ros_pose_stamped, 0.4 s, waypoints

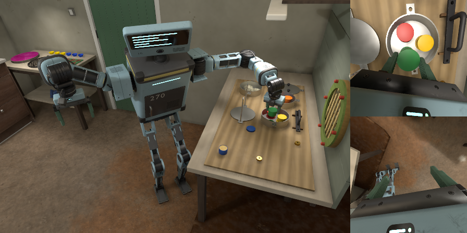R 379 -485 428, 0 0 -100, 0 -100 0, 110. L 389 605 117, -12 23 -97, 89 47 0, 55. Base. Camera 1280 -378 973, -76 28 -58, 39 92 -7
right_pose: {position: {x: 0.3787, y: -0.4847, z: 0.4278}, orientation: {x: -1.000, y: 0.000, z: -0.001, w: 0.000}}
right_gripper: {position: 0.1100}
left_pose: {position: {x: 0.3889, y: 0.6047, z: 0.1169}, orientation: {x: -0.513, y: -0.849, z: -0.066, w: 0.112}}
left_gripper: {position: 0.0550}
base: {forward: 0.0000, left: 0.0000, turn_left: 0.000}

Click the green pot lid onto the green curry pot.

right_pose: {position: {x: 0.3787, y: -0.4846, z: 0.4278}, orientation: {x: -1.000, y: 0.000, z: 0.000, w: 0.000}}
left_pose: {position: {x: 0.3911, y: 0.6022, z: 0.0647}, orientation: {x: -0.513, y: -0.849, z: -0.066, w: 0.107}}
left_gripper: {position: 0.0452}
base: {forward: 0.0001, left: -0.0001, turn_left: 0.000}
